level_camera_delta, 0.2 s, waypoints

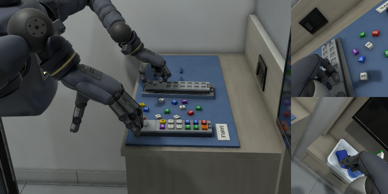R -87 382 612, 0 100 0, 100 0 0, 96, tips 15 -12 123, 21 106 124, 4 106 125, -13 107 122, -28 104 102. L 20 586 1211, 5 100 -1, -100 5 -1, 10, tips 17 -29 107, 18 -64 108, 6 -43 69, -10 -42 59, -22 -41 53. Base. Camera 643, -1 47 89, 100 3 0

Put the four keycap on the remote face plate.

R501501499500500500500 L502499444501487500499t501500499i500499500m500499505r500501504l501501503 B500500500
